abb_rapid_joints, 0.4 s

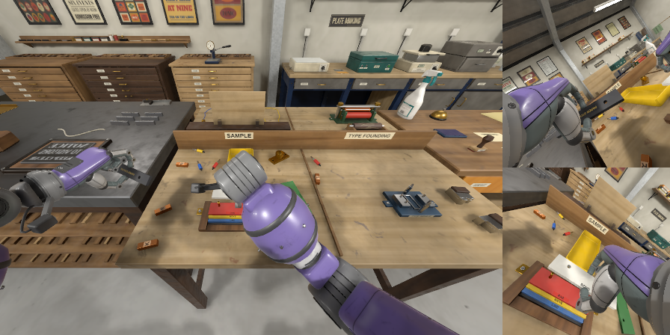R joints 52 0 -43 114 -6 -108 42, 466 34 972, 4 2 -100, 100 -2 4, 18, tips 17 24 107, 17 68 108, 6 45 63, -10 44 56. L joints 11 45 26 120 78 -46 -23, 483 327 1052, 56 -25 -79, -72 32 -61, 12, tips 17 -28 107, 19 -64 108, 7 -45 63, -10 -43 56. Torso joints 469. Base. Head 0 42. Camera 152 1 1364, 74 0 -67, 0 -100 0
T_ROB_R: MoveAbsJ [52.1,-0.4,-43.3,114.2,-6.2,-108.1,42.3], vmax, fine, tool0;
T_ROB_R: g_MoveTo 17.5;
T_ROB_R: Set_thumb [17.5,23.9,107.0];
T_ROB_R: Set_index [17.1,68.3,107.5];
T_ROB_R: Set_middle [6.5,44.6,63.2];
T_ROB_R: Set_ring [-10.0,43.6,55.8];
T_ROB_L: MoveAbsJ [10.7,45.2,25.7,119.5,77.7,-45.9,-22.8], vmax, fine, tool0;
T_ROB_L: g_MoveTo 11.5;
T_ROB_L: Set_thumb [17.5,-28.0,106.9];
T_ROB_L: Set_index [18.7,-64.3,108.3];
T_ROB_L: Set_middle [6.5,-44.7,62.8];
T_ROB_L: Set_ring [-10.1,-43.4,55.8];
Set_torso [469.0];
Set_base [0.0,0.0,0.0];
Set_head [-0.1,41.9];

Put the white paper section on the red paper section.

T_ROB_R: MoveAbsJ [52.5,-1.0,-46.0,107.8,-3.5,-105.2,46.6], vmax, fine, tool0;
T_ROB_R: g_MoveTo 2.2;
T_ROB_R: Set_thumb [17.8,38.0,101.9];
T_ROB_R: Set_index [19.3,54.4,101.4];
T_ROB_R: Set_middle [6.5,44.7,63.2];
T_ROB_L: MoveAbsJ [10.7,45.1,25.6,119.6,77.5,-46.0,-22.6], vmax, fine, tool0;
T_ROB_L: g_MoveTo 0.0;
T_ROB_L: Set_thumb [18.3,-41.0,100.7];
T_ROB_L: Set_index [20.6,-49.6,100.8];
T_ROB_L: Set_middle [6.5,-44.7,62.7];
T_ROB_L: Set_ring [-10.1,-43.5,55.8];
Set_base [-0.2,-0.1,0.0];
